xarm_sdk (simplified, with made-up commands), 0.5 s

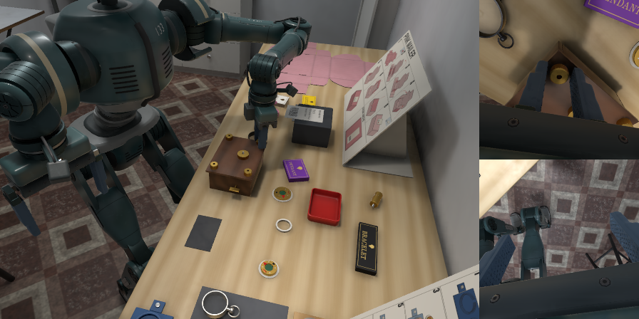R 341 -339 219, 0 0 -100, 0 -100 0, 110. L 363 164 83, 0 0 -100, 80 -60 0, 27. Base. Camera 804 -472 646, -48 60 -63, 77 64 2
right.set_servo_cartesian([340.6, -339.1, 218.5, -180.0, 0.0, 0.0])
right.set_gripper_position(850)
left.set_servo_cartesian([362.9, 164.0, 83.3, -179.9, -0.1, 53.0])
left.set_gripper_position(211)
base.move(0.0, 0.0, 0.0)

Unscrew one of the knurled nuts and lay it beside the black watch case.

right.set_servo_cartesian([340.6, -338.9, 218.8, -180.0, 0.0, 0.0])
left.set_servo_cartesian([363.2, 163.3, 84.1, -179.9, 0.0, -16.0])
base.move(-0.1, 0.0, 0.0)
